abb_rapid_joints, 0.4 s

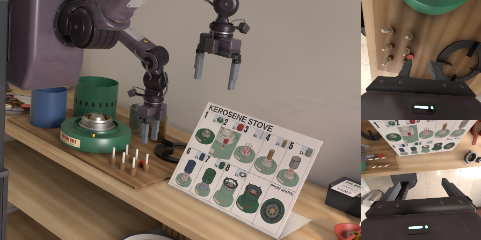R joints -3 134 9 118 -70 40 130, 390 -365 399, 0 0 -100, 0 -100 0, 110. L joints 93 -4 -123 71 -58 13 88, 497 -37 102, 0 -1 -100, 98 18 0, 46. Torso joints 820. Base. Camera -718 -1236 703, 72 63 -29, 68 -72 12
T_ROB_R: MoveAbsJ [-2.6,133.8,9.3,118.2,-69.8,40.0,130.3], vmax, fine, tool0;
T_ROB_R: g_MoveTo 110.0;
T_ROB_L: MoveAbsJ [92.9,-3.7,-123.4,70.6,-58.2,13.1,87.9], vmax, fine, tool0;
T_ROB_L: g_MoveTo 46.2;
Set_torso [820.0];
Set_base [0.0,0.0,0.0];

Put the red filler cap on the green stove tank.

T_ROB_R: MoveAbsJ [-2.8,133.8,9.4,118.0,-69.8,40.0,130.3], vmax, fine, tool0;
T_ROB_L: MoveAbsJ [91.5,-5.6,-124.0,74.6,-56.8,9.8,84.8], vmax, fine, tool0;
Set_base [-0.1,0.1,0.0];
